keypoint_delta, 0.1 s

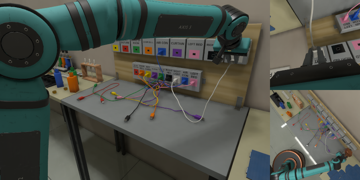R 395 176 679, 48 67 56, -76 0 65, 16. Camera 446, -2 39 92, 100 5 0

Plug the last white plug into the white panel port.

R525501530484499516507499494
